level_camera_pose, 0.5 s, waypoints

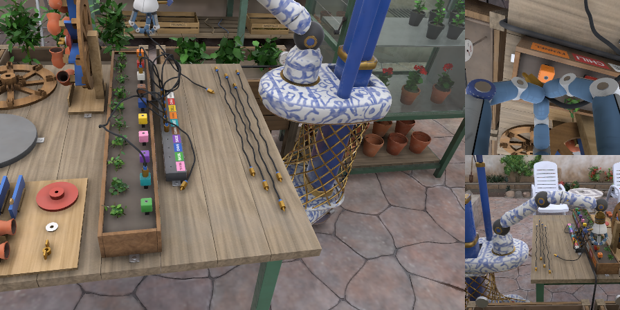R -275 627 1469, -6 100 0, -7 0 -100, 3, tips 0 -7 128, 10 4 132, -11 5 132. Base. Camera 805, 6 63 77, 100 -9 0
R431657617494600500493500400003t500500500i500500500m500500500 B500500500

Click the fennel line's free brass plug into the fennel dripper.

R426661614493600500494499400000t500501501i490496492m510496492
